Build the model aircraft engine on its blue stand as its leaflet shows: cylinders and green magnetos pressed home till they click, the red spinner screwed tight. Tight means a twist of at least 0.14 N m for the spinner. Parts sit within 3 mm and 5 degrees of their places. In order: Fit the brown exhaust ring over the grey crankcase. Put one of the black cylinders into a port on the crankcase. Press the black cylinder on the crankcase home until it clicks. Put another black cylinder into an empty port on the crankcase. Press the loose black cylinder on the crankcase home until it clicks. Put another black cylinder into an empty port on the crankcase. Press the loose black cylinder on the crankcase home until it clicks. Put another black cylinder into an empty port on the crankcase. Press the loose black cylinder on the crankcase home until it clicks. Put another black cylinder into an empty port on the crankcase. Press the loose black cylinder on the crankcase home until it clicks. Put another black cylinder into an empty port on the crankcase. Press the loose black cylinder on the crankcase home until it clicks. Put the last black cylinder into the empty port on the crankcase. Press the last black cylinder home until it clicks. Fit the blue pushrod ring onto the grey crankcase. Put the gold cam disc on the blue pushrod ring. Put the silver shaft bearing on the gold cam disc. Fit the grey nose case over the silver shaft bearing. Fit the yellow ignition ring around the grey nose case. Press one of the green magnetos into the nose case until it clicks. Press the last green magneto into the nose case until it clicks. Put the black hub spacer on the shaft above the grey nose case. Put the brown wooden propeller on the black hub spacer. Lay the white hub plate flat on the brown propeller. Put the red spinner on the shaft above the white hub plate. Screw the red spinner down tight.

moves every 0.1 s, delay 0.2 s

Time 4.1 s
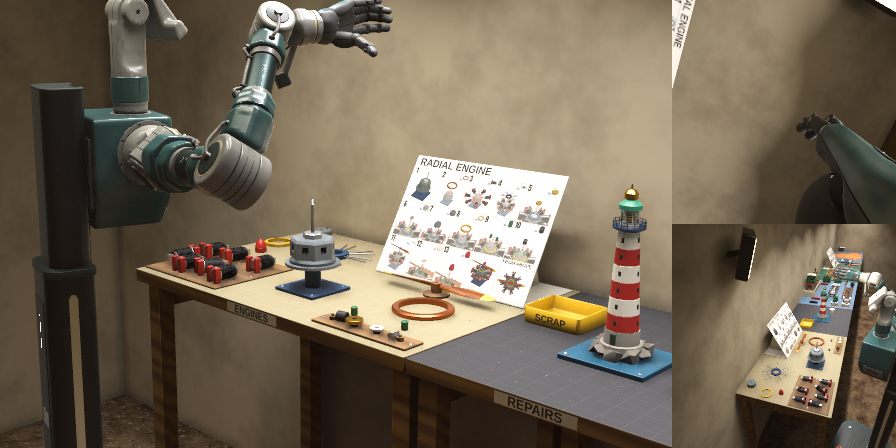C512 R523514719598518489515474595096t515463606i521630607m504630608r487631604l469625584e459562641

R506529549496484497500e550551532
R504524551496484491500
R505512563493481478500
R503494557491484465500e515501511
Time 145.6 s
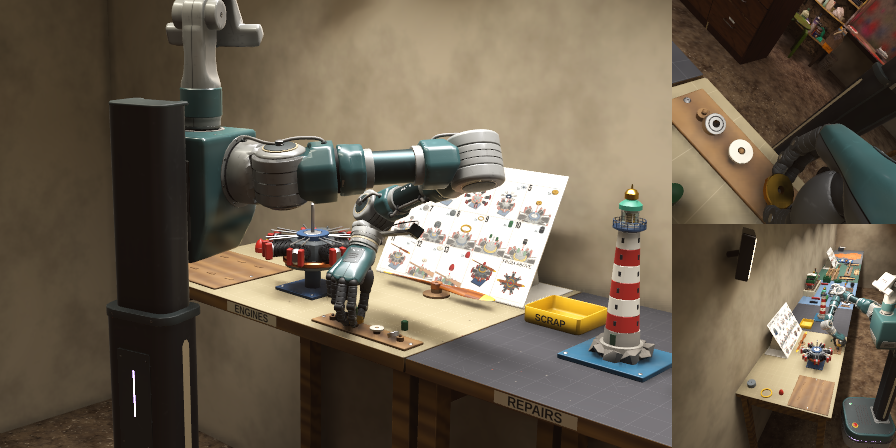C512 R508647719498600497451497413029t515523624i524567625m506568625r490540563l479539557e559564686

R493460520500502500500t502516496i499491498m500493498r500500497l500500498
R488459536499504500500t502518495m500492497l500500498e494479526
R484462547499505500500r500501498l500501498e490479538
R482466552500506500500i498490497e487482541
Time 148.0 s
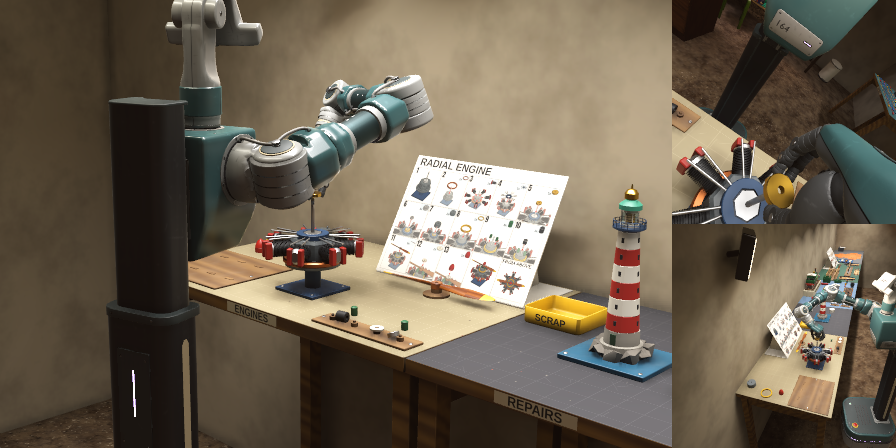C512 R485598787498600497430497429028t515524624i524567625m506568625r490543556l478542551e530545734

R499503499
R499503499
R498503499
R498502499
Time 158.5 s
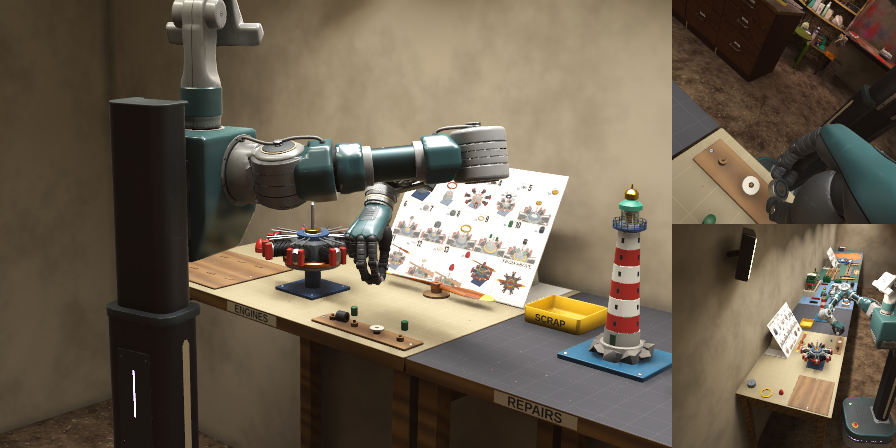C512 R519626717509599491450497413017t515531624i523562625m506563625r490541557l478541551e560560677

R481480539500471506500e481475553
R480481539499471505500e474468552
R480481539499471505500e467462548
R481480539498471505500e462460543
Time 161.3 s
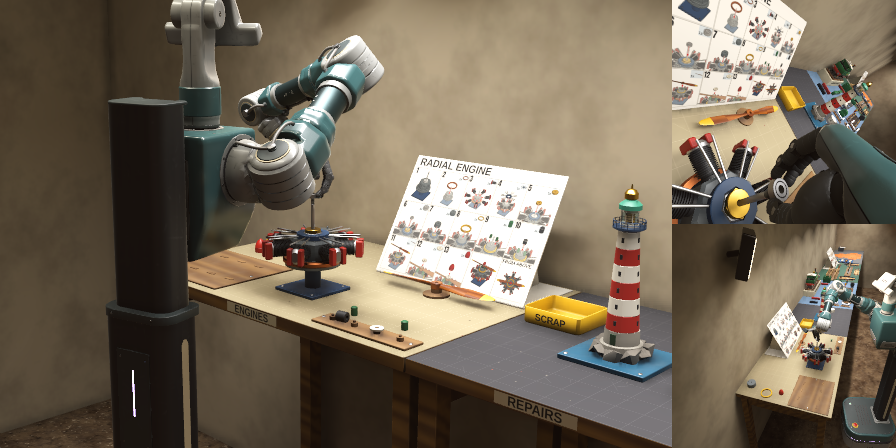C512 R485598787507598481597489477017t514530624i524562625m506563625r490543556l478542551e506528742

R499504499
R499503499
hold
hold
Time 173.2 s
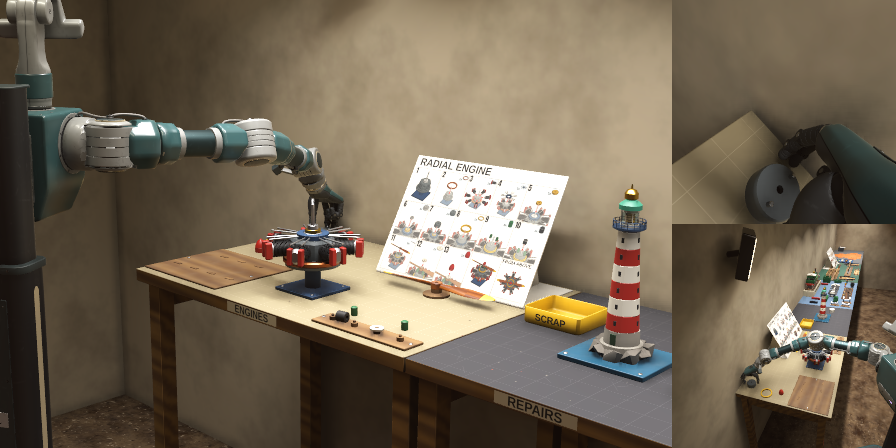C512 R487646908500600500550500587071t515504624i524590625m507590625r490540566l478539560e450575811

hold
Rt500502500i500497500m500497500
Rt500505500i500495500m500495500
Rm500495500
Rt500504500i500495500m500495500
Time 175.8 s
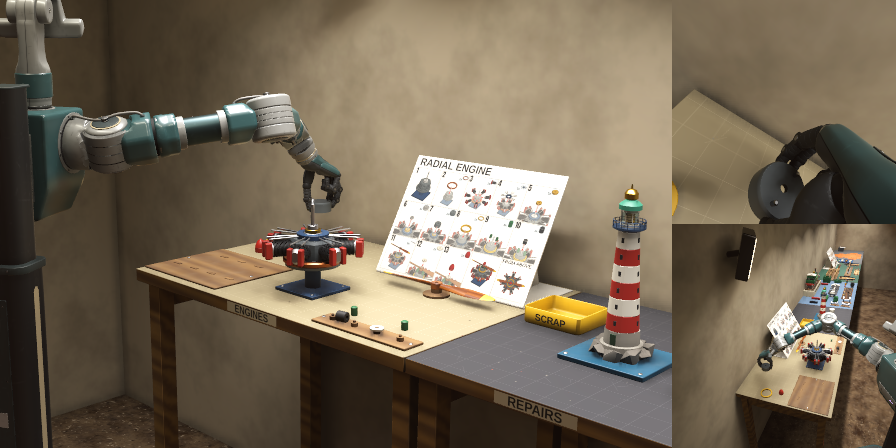C512 R487622878500600500579500562052t515512624i524579626m506579625r490541557l479541551e463557780

R497478440499522500500
R497478441499522500500
R497478441499523500500
R497478441499523501500
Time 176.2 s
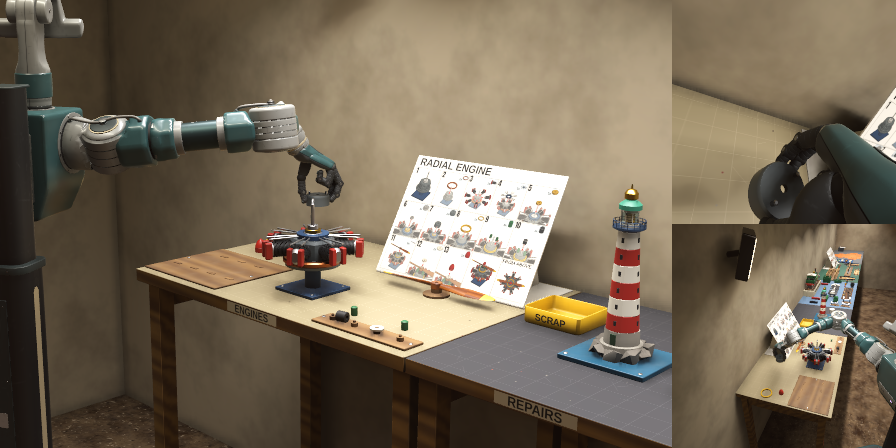C512 R486612853500600501595499532052t515512624i524579626m506579625r490543556l478542551e465561760

R497477440498522501500
R497478443498521501500
R497485460499515500500
R498492478499509500500
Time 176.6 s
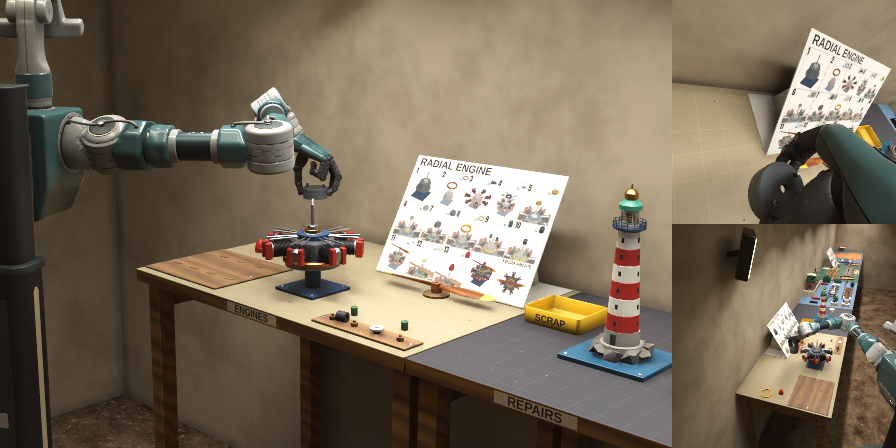C512 R486603828500600501600500499052t515512624i524579626m506579625r490543556l478542551e464568745

R498495487498505501500
R498496489498504501500
R499496488499504500500
R499495488500504500500
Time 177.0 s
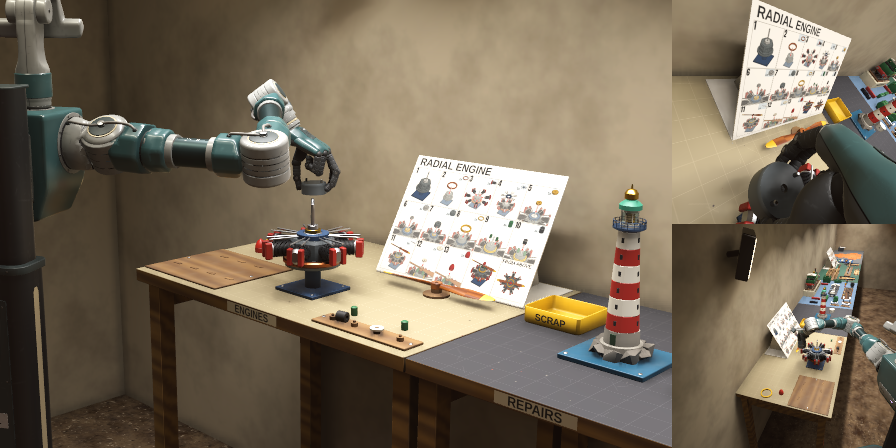C512 R485599816500600500599500483052t515512624i524579626m506579625r490543556l478542551e462572739

R498495488500505500500
R498495488500505500500
R499495488500504500500
R499495488499504500500
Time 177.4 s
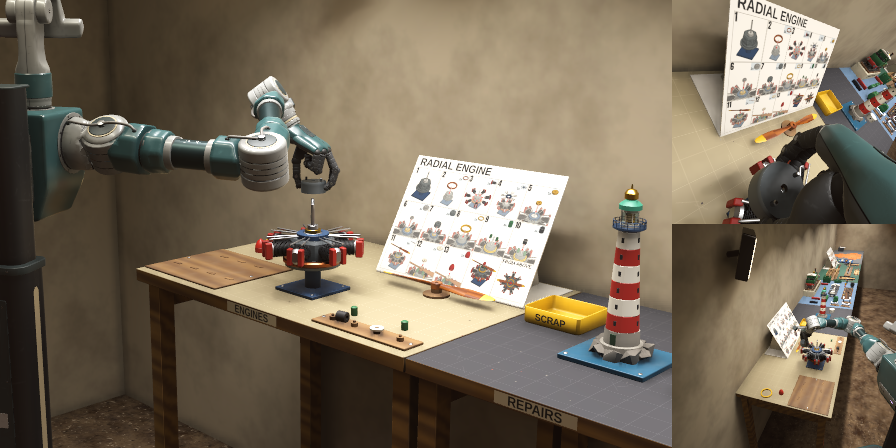C512 R485597811500600500597500477052t515512624i524579626m506579625r490543556l478542551e462573737

R498493485500506500500
R497492480500507500500
R498490477500508499500
R498490477500509499500e490477481
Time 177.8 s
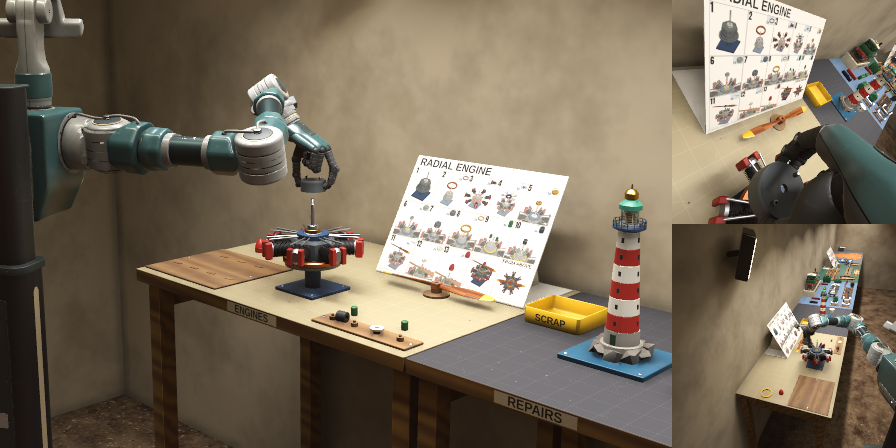C512 R485595806499600500595501470052t515512624i524579626m506579625r490543556l478542551e460569733

R498490477500509500500e489477481
R498495475500509500500e487479479
R498505471500511500500e484479476
R498514475500510500500e484477480
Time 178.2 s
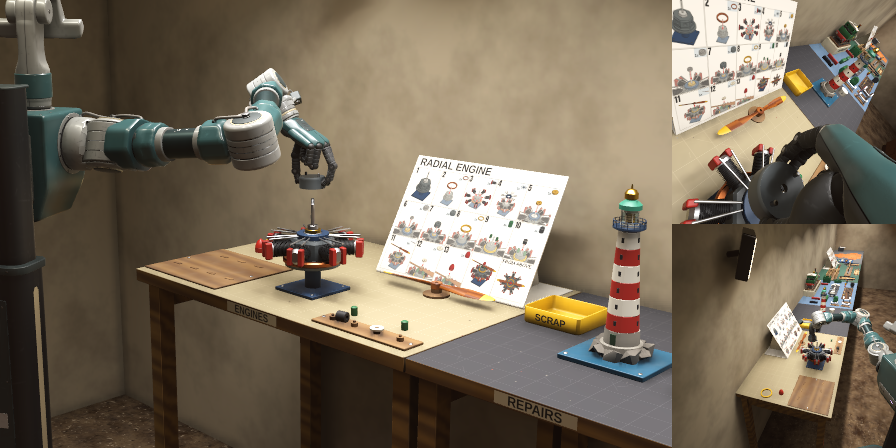C512 R485592796500600500591500458052t515512624i524579626m506579625r490543556l478542551e456560725

R498519487e489481489
R498515497e494487496
R499507500e497492499
Rt500519497e499498500
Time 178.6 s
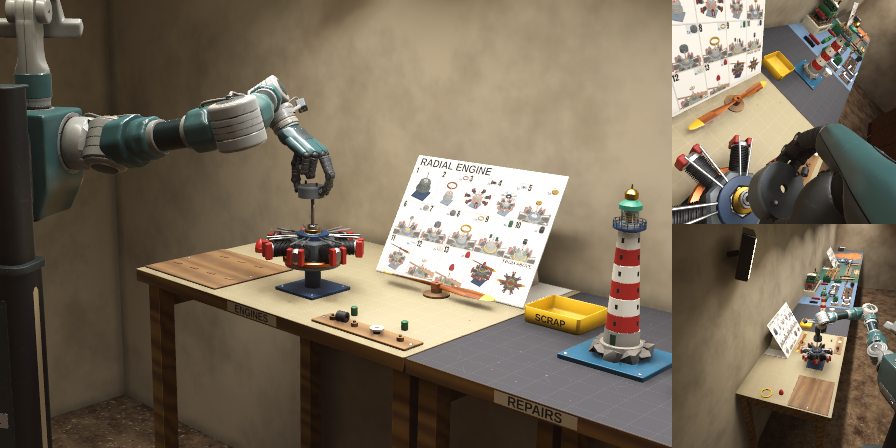C512 R485597787500600500585501447052t515512624i524579626m506579625r490543556l478542551e451551718

hold
hold
hold
R499500501
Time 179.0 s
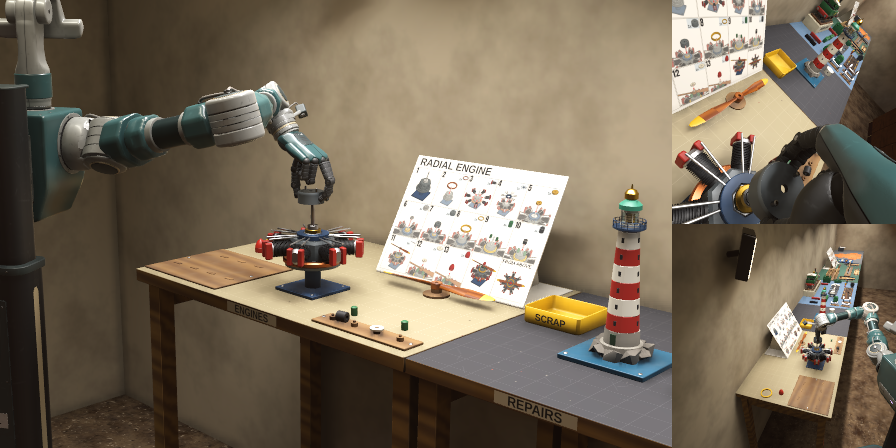C512 R485599787500600500585501447052t514512624i524579626m506579625r490543556l478542551e450550718

hold
R499500501
hold
hold
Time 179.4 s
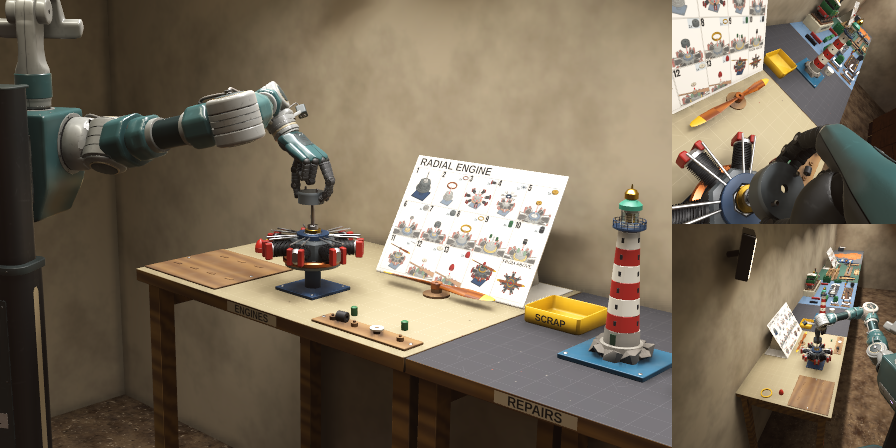C512 R485599787499600500585501447052t514512624i524579626m506579625r490543556l478542551e450550718

hold
R501500500
R503502500501501500500e499496500
R502503500e498492500
R500502500501501500500e497490500
R498502500t502518498i500491499m499490498
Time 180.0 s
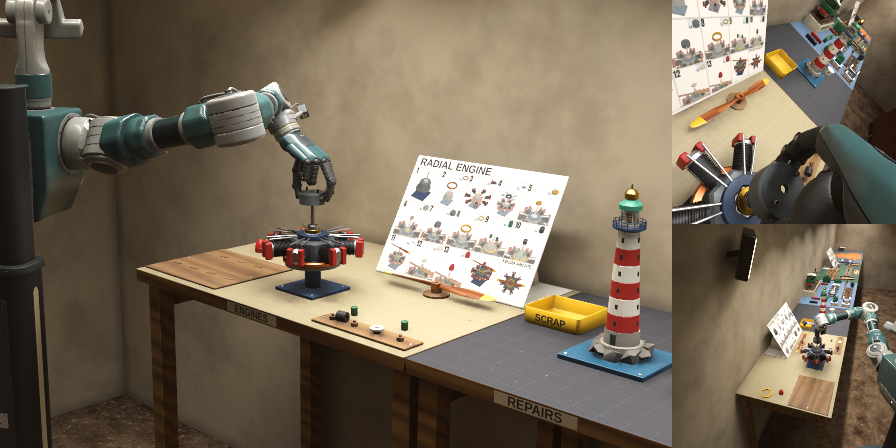C512 R486599787499600501585501447052t514512624i524579626m506579625r490543556l478542551e450549718

R498503500
R499503500
R499503500
R499504500
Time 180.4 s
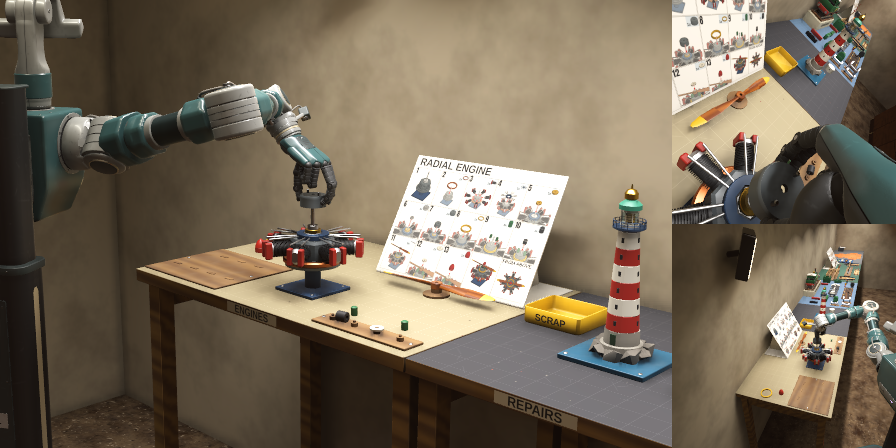C512 R486601787499600502584502446052t514512624i525579626m506579625r490543556l478542551e450547718

R499504500
R499499500
hold
hold
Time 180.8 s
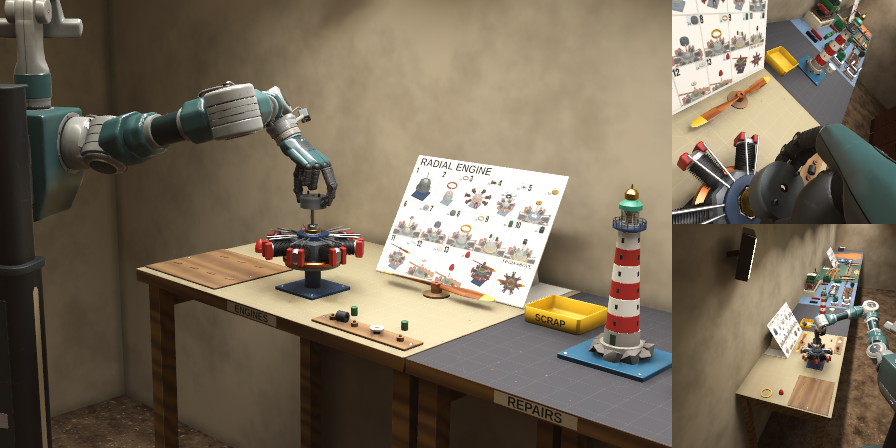C512 R486602787500600502584501446051t514512624i525579626m506579625r490543556l478542551e450547718

hold
hold
hold
R499498500
R498496499
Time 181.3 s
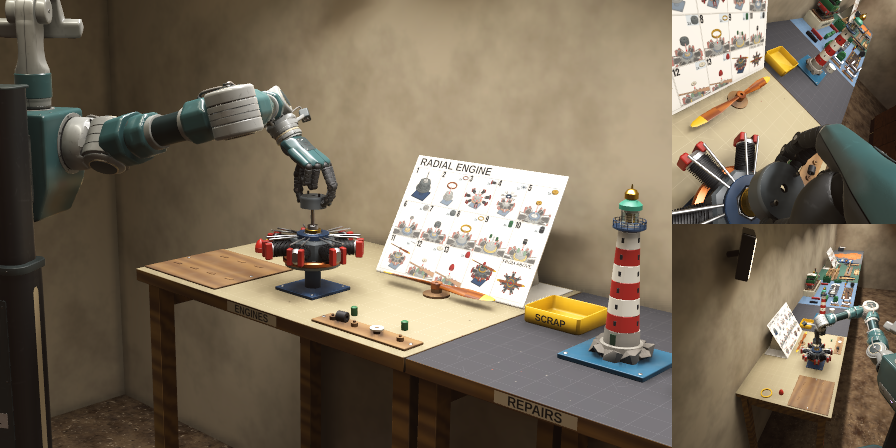C512 R486601787499600502584502446052t515512624i525579626m506579625r490543556l478542551e450547718

R498494499e497493499
Re497491499
R499499500
R499502501e499496500
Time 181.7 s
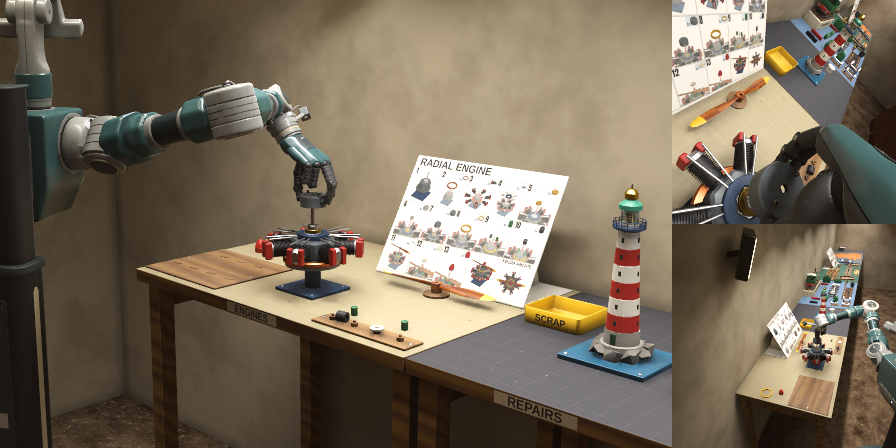C512 R486600787499600502584502446052t515512624i525579626m506579625r490543556l478542551e449546718

R499503500e498495499
R499503500
R498503500
R499504500
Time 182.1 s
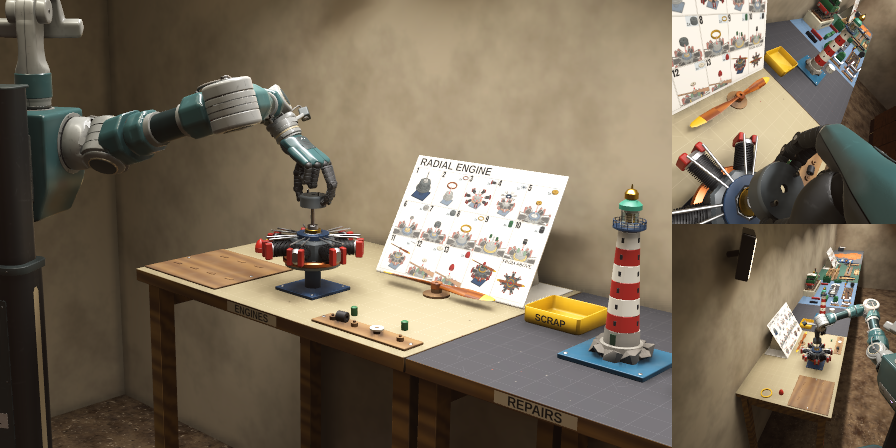C512 R486601787499600502584502446052t515512624i525579626m506579625r490543556l478542551e448543718

R499504500
R499503500
hold
hold
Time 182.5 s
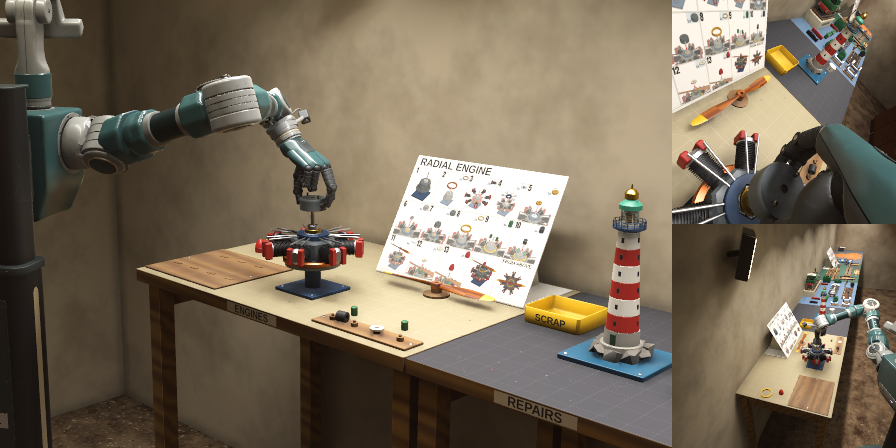C512 R486603787499600502584502446052t515512624i525578626m506578625r490543556l478542551e449543718

R499500500
R499508500
R499518500
R499524500501500500500
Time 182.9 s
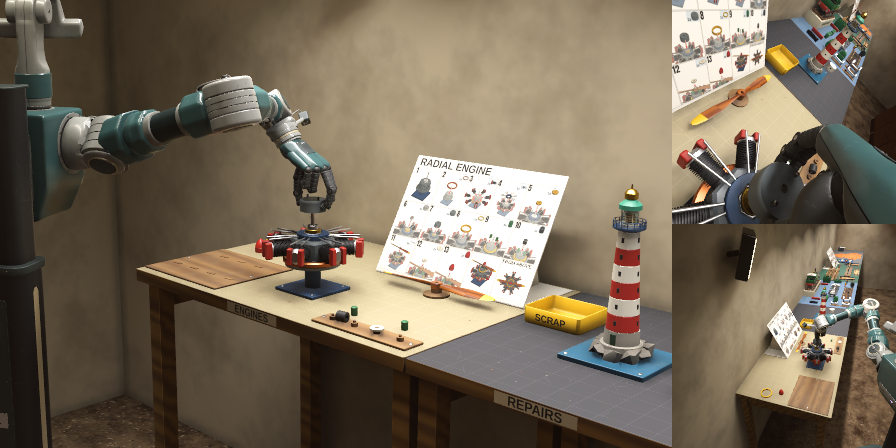C512 R486604787499600502584502446052t515512624i525578626m506578625r490543556l478542551e449543719

R499525500501499500500
R499518500500497500500
R499510500500494500500
R499505500500491500500
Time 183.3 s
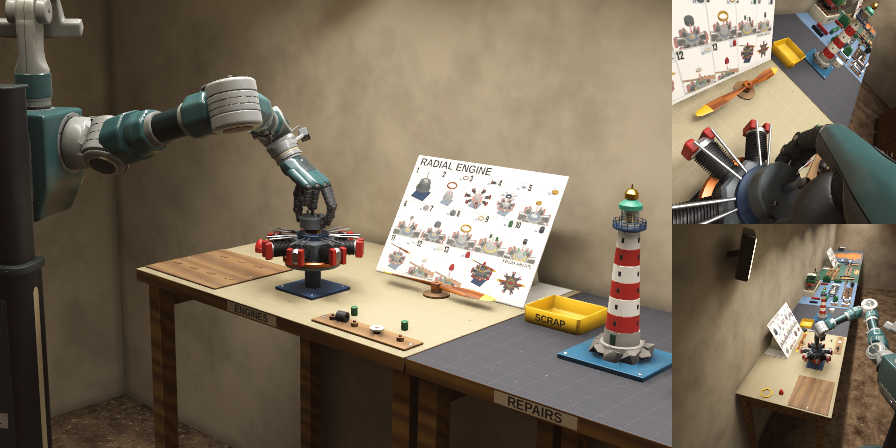C512 R486614787499600502585502447052t515512624i525578626m506578625r490543556l478542551e450544720

R499502500500490500500
R499500500500493500500
hold
hold
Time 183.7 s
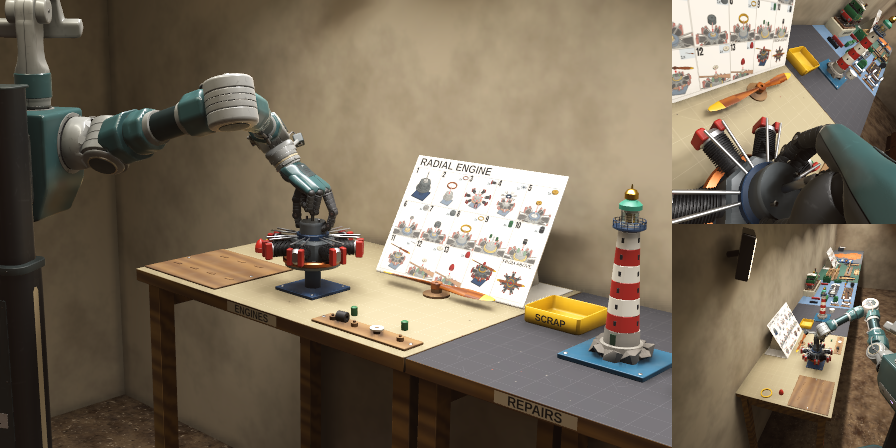C512 R486616787499600502591502458052t515512624i525578626m506578625r490543556l478542551e448543718

Rt501514499i499493499m500494499
R499499500t500505500i499498500m500498500
Rt500499500i500501500m500501500
R499498500t500499500i500501500m500501500
Rt500499500i500502500m500502500
R499496500t500498500i500503500m500502500
R499489500t500495500i500507500m500506500r500499501l500499501e498502496
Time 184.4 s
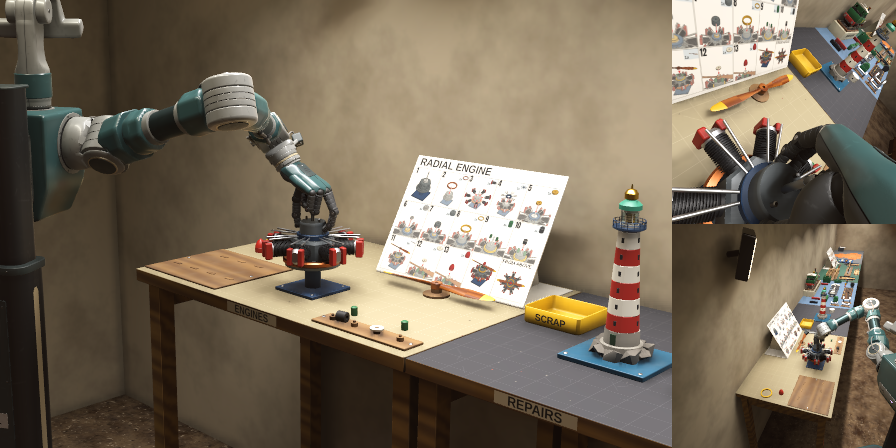C512 R486615787499600502591502459055t515510625i524580626m506580626r490543556l478542551e448542718

R499480500t500491500i500511500m500511500r500499502l500500503
R498466500t500487500i500514500m500515500r500498506l500499504
R498455502t500492500r500499504l501497504
R496454511500499500500r500498506l501498505
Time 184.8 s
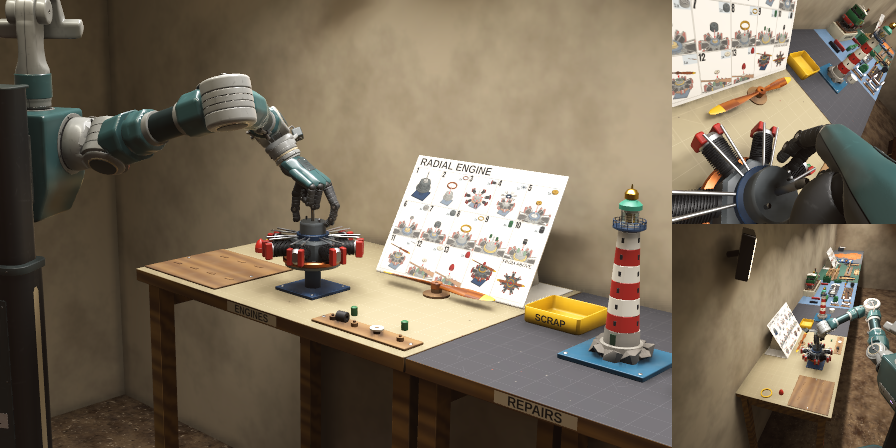C512 R486612787499600502591502459064t514506625i524585626m506584626r490543556l478541552e447542717

R494463522500497500500i499501500r500499505
R491488538500495500500r500499503e521508528
R488511552500494500500r500500502l500500501e530518542
R487524558499494499500e535536548
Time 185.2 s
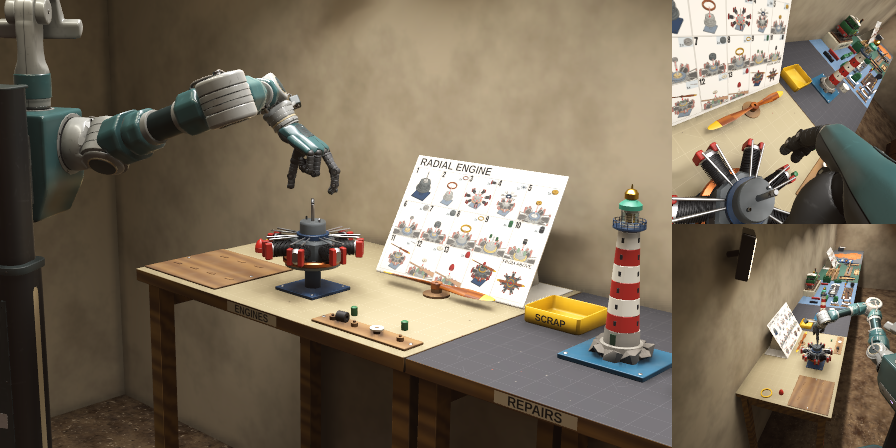C512 R485594790499600502592502460086t514496625i524597626m506597626r490540563l478539558e447541718

R487524555499494499500e533557551
R490517538500496500500e521552538
R493509519501498500500e510534521
R495503509
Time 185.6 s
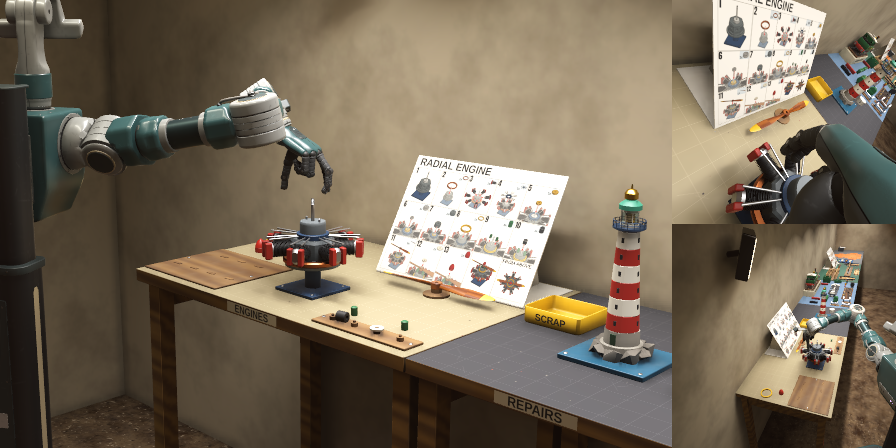C512 R480600814499600501595501469086t514496625i524597626m506597626r490540566l478539559e461557738

R496502509501498500500
R496505510500498500500e502512510
R496505511
R496504510500499500500
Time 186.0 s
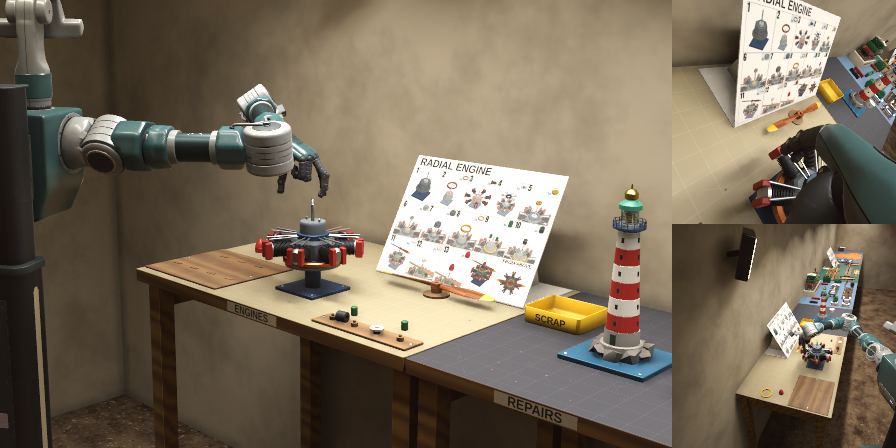C512 R478603820499600501596501471086t514496625i524597626m506597626r490540566l478539559e464569745

R497502510500499500500
R497502510500499499500
R496503509500499499500
R496504509500498500500e502498508
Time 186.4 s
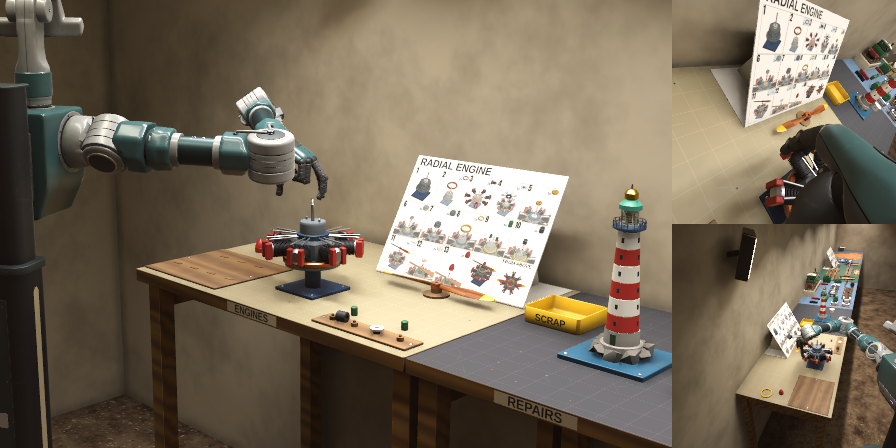C512 R477605825499600501596502473086t514496625i524597626m506597626r490540566l478539559e464572750

R493509521500497500500e502503519
R489516540500495500500e502511536
R486522554499494500500e499520551
R486523558500493499500e495521553
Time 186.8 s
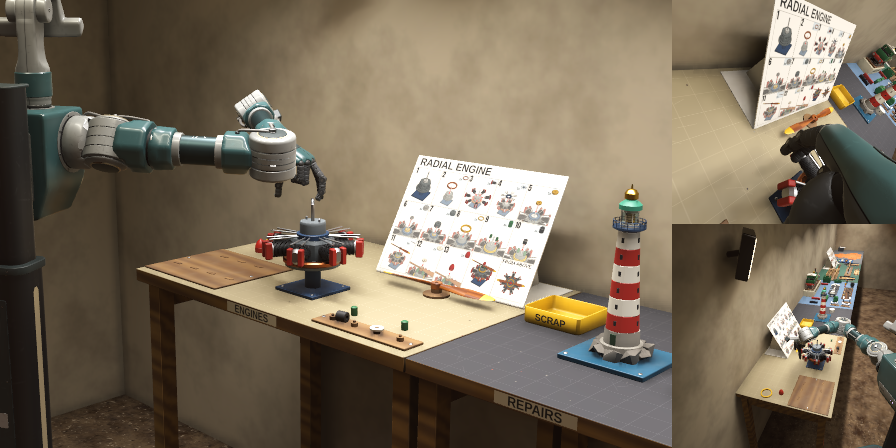C512 R475607831499600501597501476086t514496625i523597626m506597626r490540566l478539559e465573756

R485525556500493499500e492517549
R485524554501493499500e491506545
R485523555501493499500e488504545
R486522556501494499500
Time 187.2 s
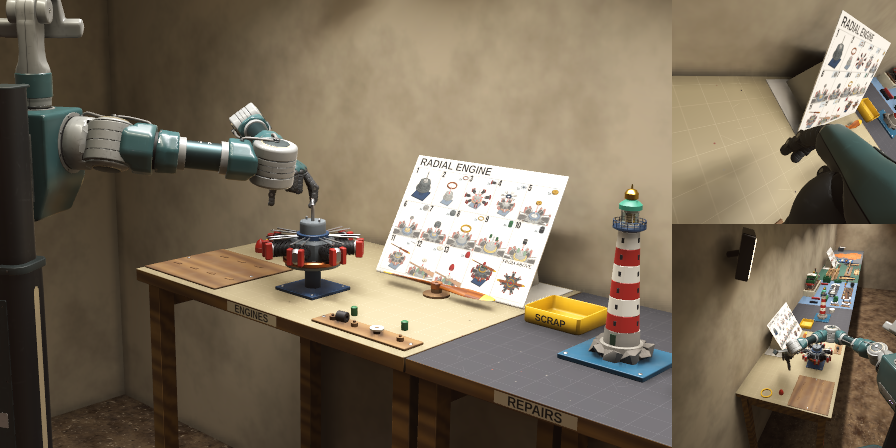C512 R470616852500600500599500484086t514496625i523597626m506597626r490540566l478539559e463581778

R486522553500494500500
R487521549500494500500
R490516539501495499500
R493512527501496499500
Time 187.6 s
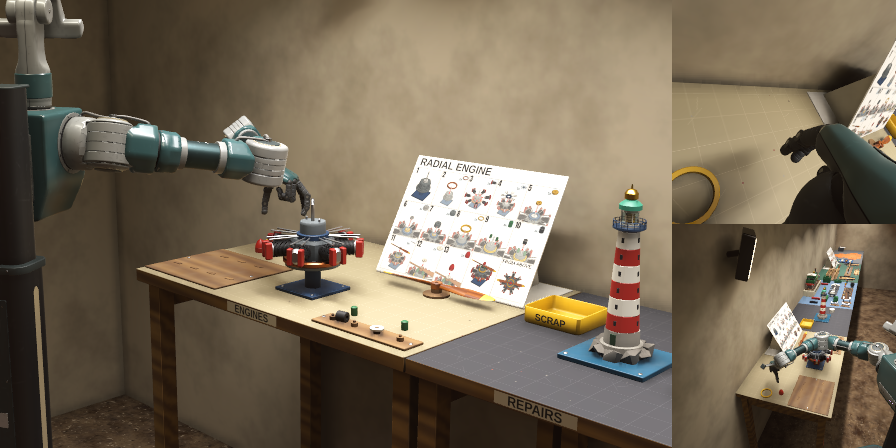C512 R464626876500600500600500494086t514496625i523597626m506597626r490540566l478539559e456584798

R496506515
hold
R499500500
hold
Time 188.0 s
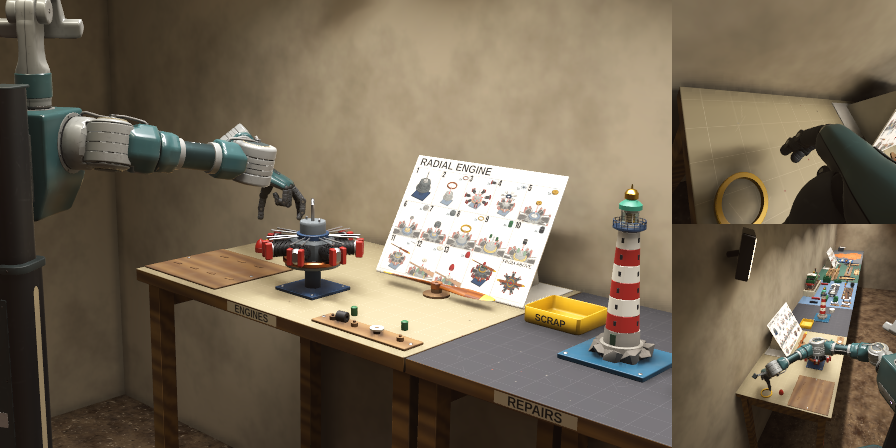C512 R460633891501600499600499501086t514496625i523597626m506597626r490540566l478539559e449586809

hold
hold
R498508500
R497519502
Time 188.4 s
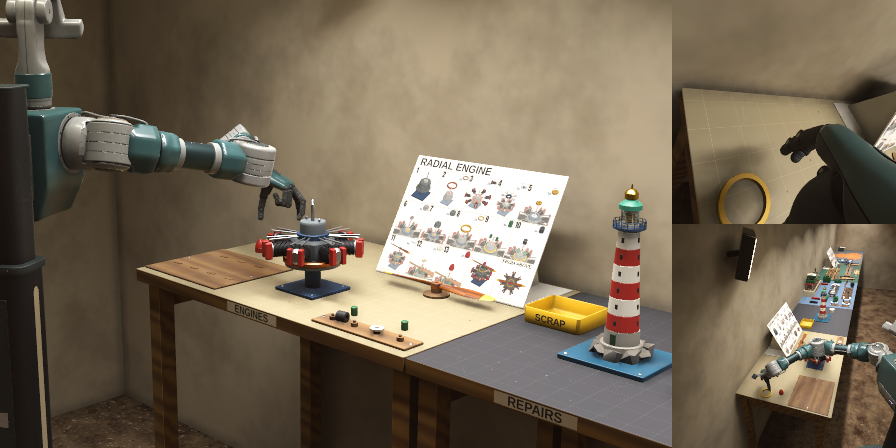C512 R460633892501600500600499501086t514496625i523597626m506597626r490540566l478539559e449586809

R496528502
R496531502
R498529500
R499522499
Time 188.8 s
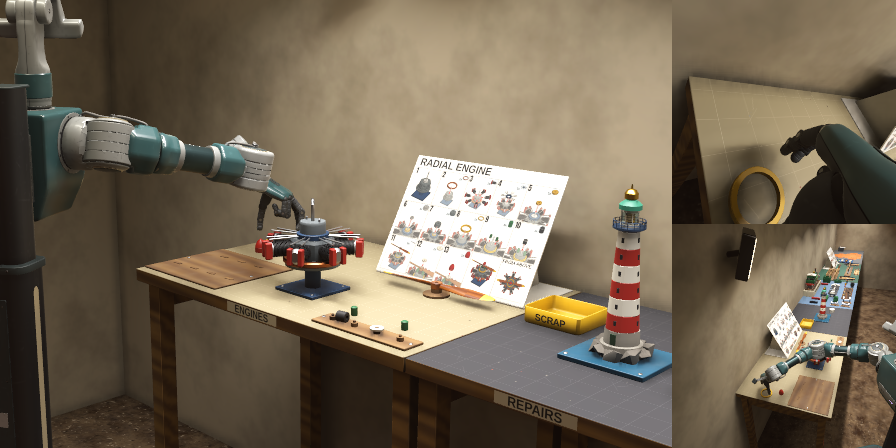C512 R459642893501600500600499501086t514496625i523597626m506597626r490540566l478539559e448589810

R499512499
hold
Rt501504501i500499500m501498500
Rt501510501i500496500m500495500r500500497l501500498
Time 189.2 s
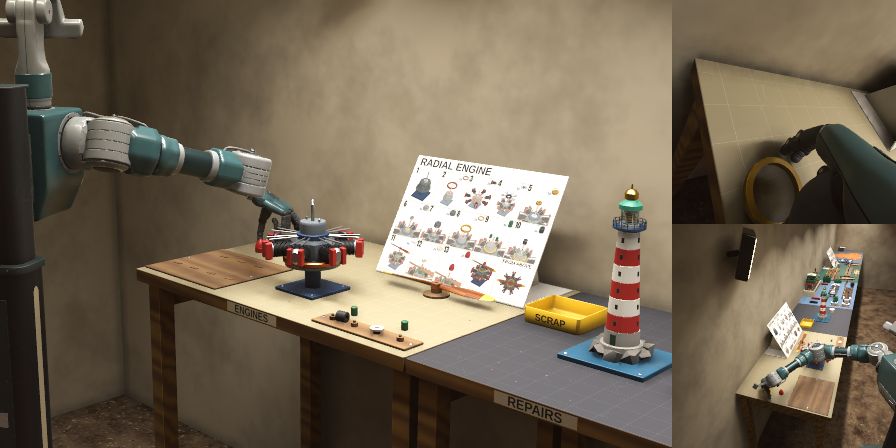C512 R459650893501600500600499500086t514496625i523597626m506597625r490540566l478539559e447592810

Rt501516502i500493501m500492500
Rt501515501r500500497l501501497
R500501499t501514500i500495500m500495500r500500497
R500495499t501512500m500497500r500500497l500500498
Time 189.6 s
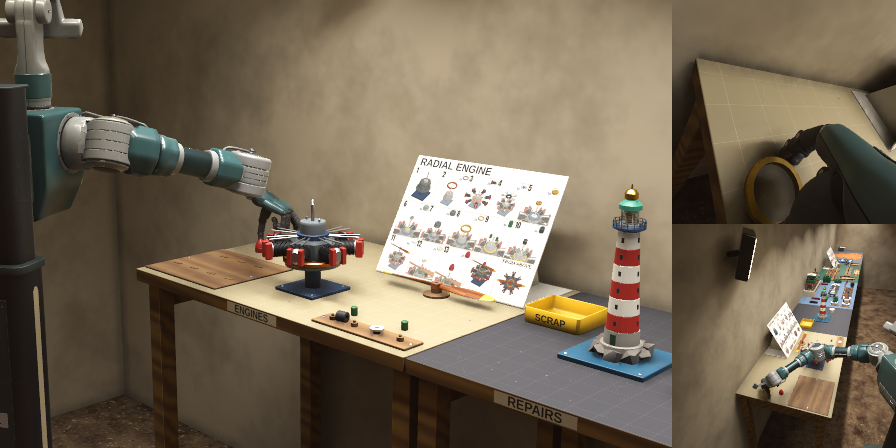C512 R459650893500600500600500501075t514501626i523592626m506591625r490540563l479539557e446592810

R500486498t501511500i500496500m500495500r500500497l500500498
R500470496t500510499i500493500m500493499r500500497l500500498
R501458490l500501498
R504457475500498500500t500511499i499493500m500493499r500501498l500501498
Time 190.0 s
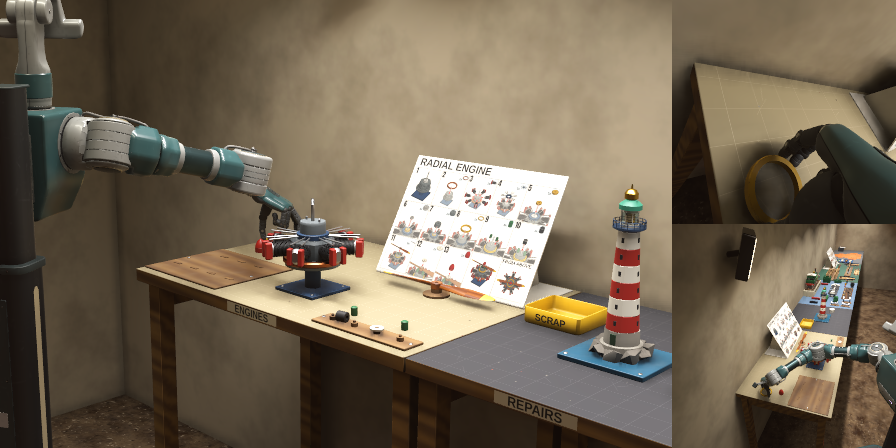C512 R460646893501600500600499501069t515506625i524591626m506590625r490540560l479540554e447591810

R508461460500497500500t501514500i499493500m500492500l500501498
R511466450500496500500i499492500r499501498
R511469447500496500500
R511471446499496501500
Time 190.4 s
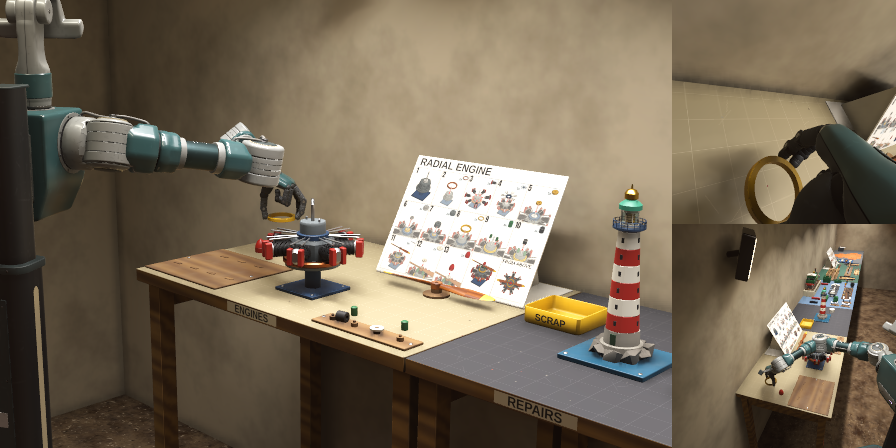C512 R462631883501600500600499503068t515506625i524589626m506589625r491541558l478541552e455584800

R511470446499497501500t500515499i500493500r500502499l500501499
R512471446500497500500
R512471446500496500500
R511471446499496500500
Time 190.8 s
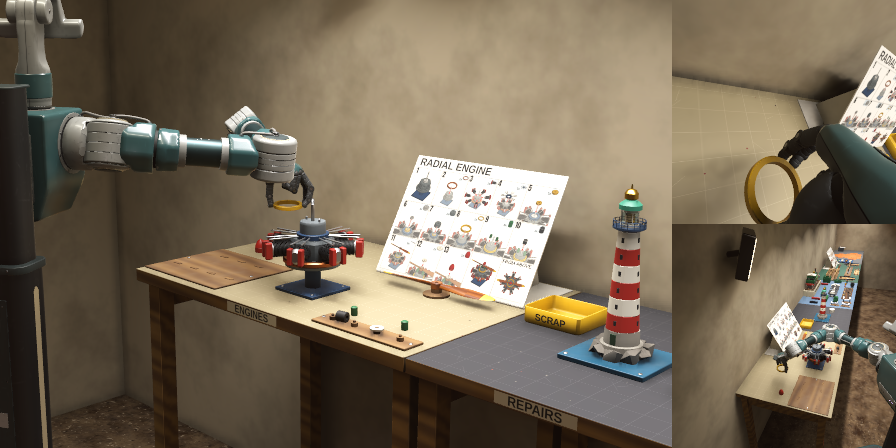C512 R467618861501600500600499508068t515505625i524588626m506588625r490542556l478542551e463578778

R511470447499496501500
R511470447499496501500
R511471447500496500500
R511471447500497500500
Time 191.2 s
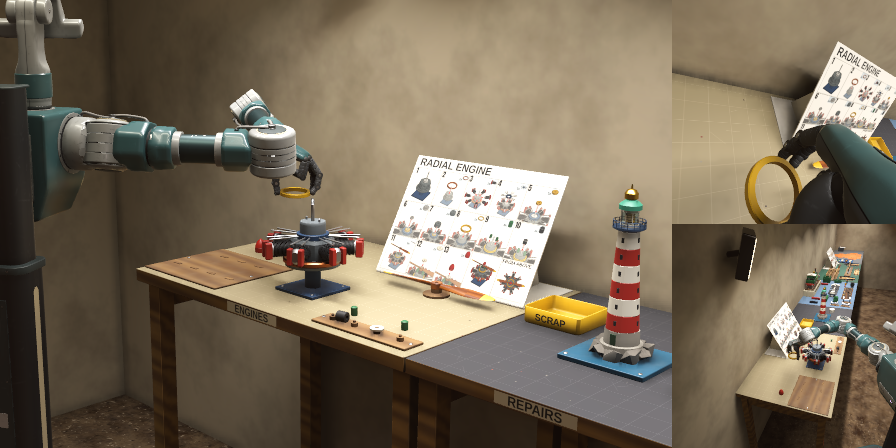C512 R473606838501600501599499514068t514505624i524589626m506588625r490543556l478542551e465570753

R511471447500497500500
R511471447500496500500
R511472447500496500500e472496449
R511481448499497501500e470499452
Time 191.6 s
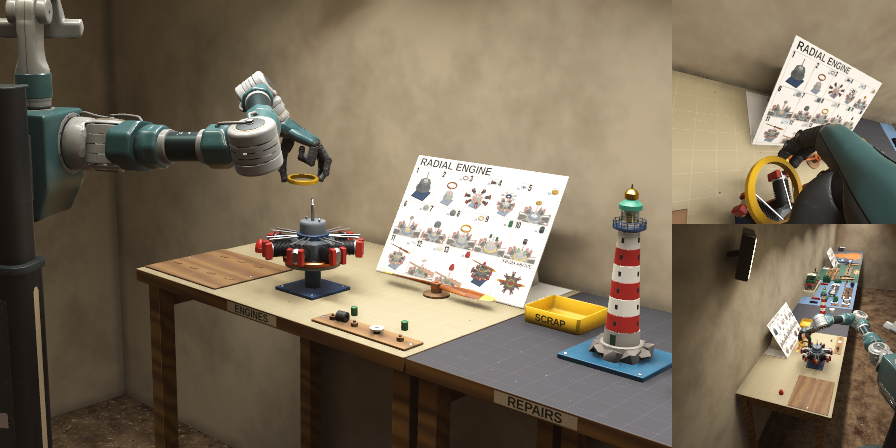C512 R479592812501600501598499520068t514505624i524589626m506588625r490543556l478542551e458564729

R511494451499497501500e468502456
R508514463500497500500e470505464
R504530477
R501539490
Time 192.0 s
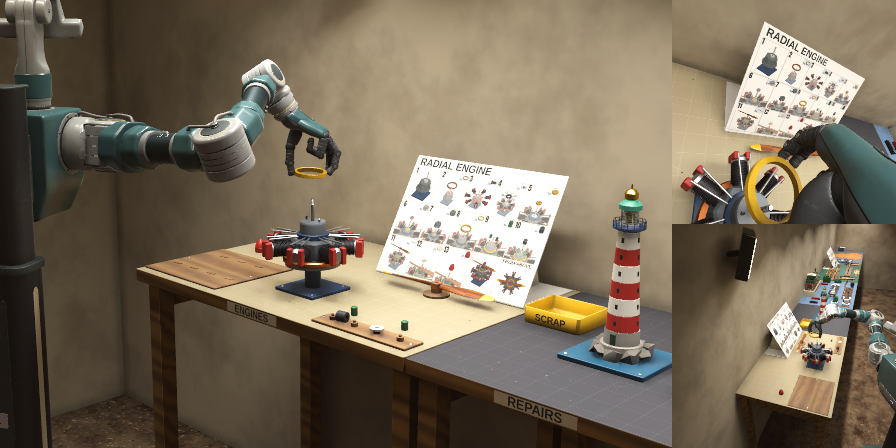C512 R485586791501600500597499525068t514505624i524589626m506588625r490543556l478542550e446563708

R500539497
R499532501
R499523501t502515500i499493500m501493499e498504497
R499512501
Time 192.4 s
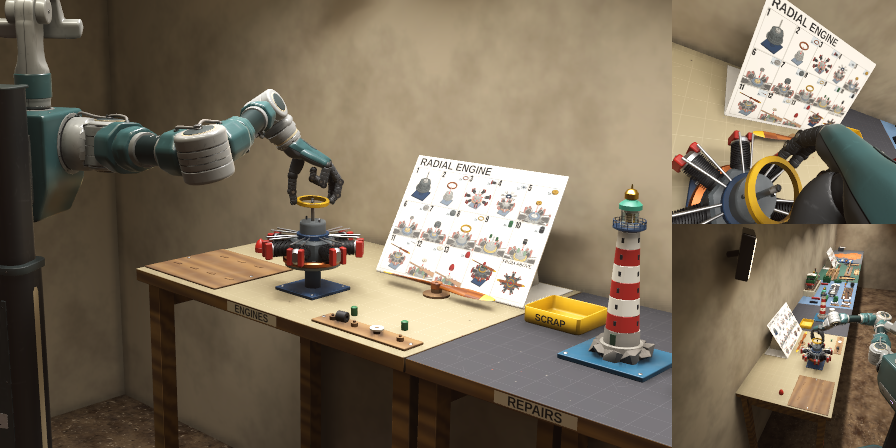C512 R486602786501600500596499526068t514505624i524589626m506588625r490543556l478542550e438564700

hold
hold
hold
hold
hold
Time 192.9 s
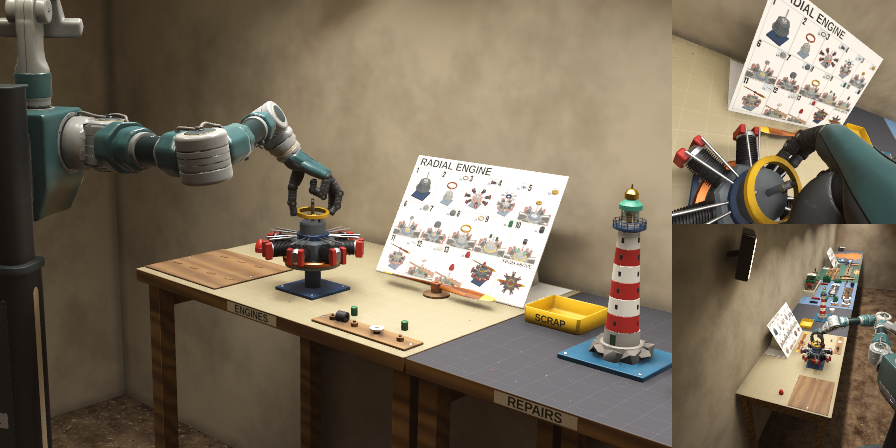C512 R486607787501600500596499526068t515505625i524589626m507588625r490543556l478542550e438565699

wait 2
R498503502497500498500
R498506502494500497500
R498508502495500498500
R499509501498500499500
R499510500
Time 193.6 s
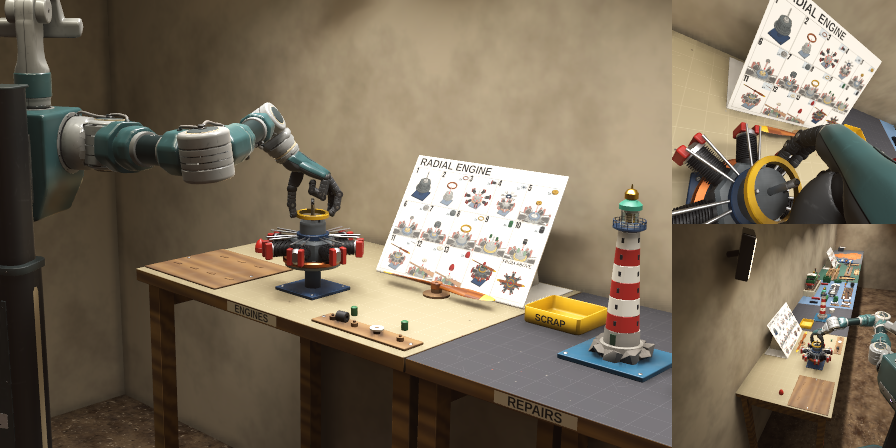C512 R485608787503600496596498526068t515505625i524589626m507588625r490543556l478542550e439564701

R499510500
R499512500
R499514500
R499509500
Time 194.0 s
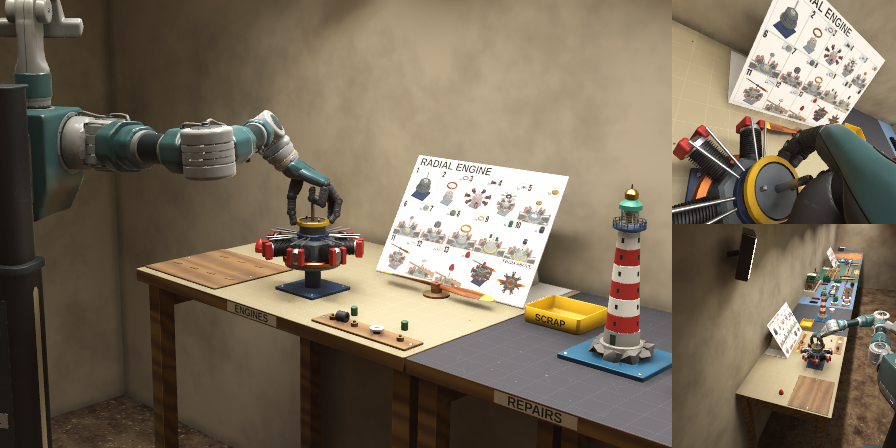C512 R485613787504600495596498527068t515505625i524589626m507588625r490543556l478542550e439563701

R499503500
Rt500515500
hold
Rt500511500i499495500m500495499
